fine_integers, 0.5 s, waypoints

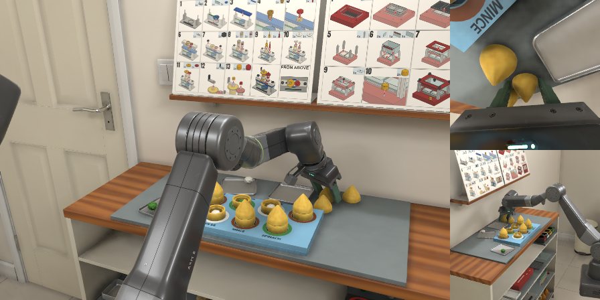R 758 -322 850, 35 -32 -88, 67 74 0, 54. Base. Camera -307 -278 1385, 91 22 -35, 22 -98 -4
75772,-32155,85026,9614,24964,-2399,5434,0,0,0

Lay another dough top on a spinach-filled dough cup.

75722,-32125,85075,9613,24959,-2399,4834,2,2,-1
